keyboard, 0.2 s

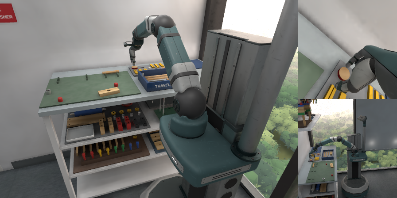R -110 391 1230, -3 100 -1, -29 1 96, 30, tips 15 15 125, 15 78 125, 6 43 74. Base. Camera 460, 0 49 87, 100 -1 0

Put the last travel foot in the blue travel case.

> a11 r1 s43 j1
